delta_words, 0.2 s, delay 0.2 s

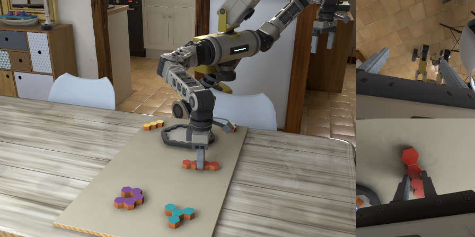R 67 609 1039, 0 100 0, -13 0 -99, 26. L 629 396 1653, 0 100 0, -79 0 -61, 110. Base. Camera 645, 0 40 91, 100 1 0

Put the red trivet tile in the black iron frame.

R up 25 away 4 tipaway 0 close 10 B500500500
